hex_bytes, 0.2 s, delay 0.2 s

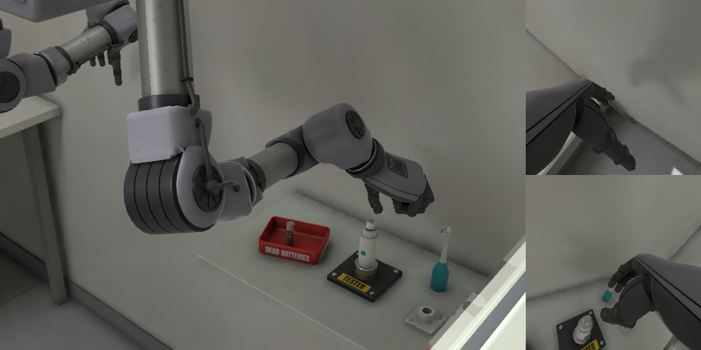R 226 646 977, 6 96 29, 100 -7 2, 38, tips 15 20 124, 23 73 126, 5 73 125, -11 40 65, -27 38 58. L -337 623 1494, 2 100 4, 40 3 -92, 96, tips 15 12 123, 26 -105 124, 5 -106 125, -16 -106 122, -40 -102 103. Base. Camera 818, 0 52 86, 100 -1 0

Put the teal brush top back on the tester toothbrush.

75E9217FE8E28465FC998800800800800800800800800800800800800800800800800800800800800800000800800800800800800800800800800800800800800800800800800
